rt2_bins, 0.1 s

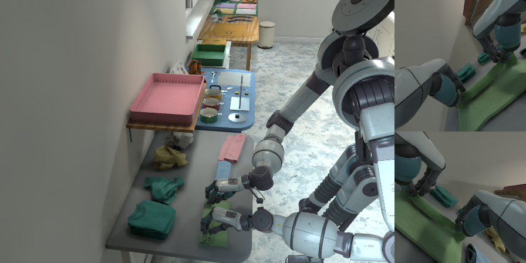R 568 203 794, 56 -1 -83, 82 18 55, 0, tips 21 46 154, 30 66 156, 6 64 154. L 562 365 791, 56 1 -83, -82 17 -55, 0, tips 21 -44 154, 30 -65 155, 5 -64 155. Base. Camera 456 1285 1892, 13 -82 -56, -99 -15 -1

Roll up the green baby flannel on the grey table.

0 126 128 127 128 126 128 255 128 128 128 128 128 128 128 128 128 127 128 128 128 124 128 255 128 128 128 128 128 128 128 128 128 128 128 128
